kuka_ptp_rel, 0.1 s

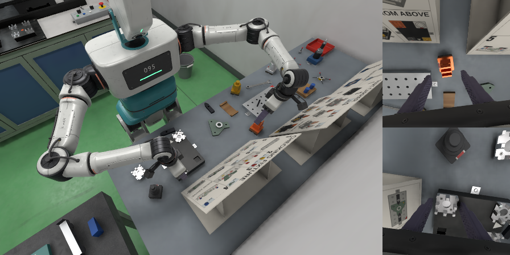R joints 84 36 -88 103 -92 81 -23, 447 -93 866, 0 17 -99, -100 0 0, 66. L joints 103 51 -103 78 -76 97 -145, 489 352 936, -17 -3 -99, 15 -99 0, 73. Torso joints 329. Base. Camera 720 -208 1630, -46 31 -83, 59 80 -2

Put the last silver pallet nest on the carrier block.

R: PTP_REL {A1 0.26, A2 0.01, A3 0.19, A4 0.06, A5 0.27, A6 0.28, A7 0.05}
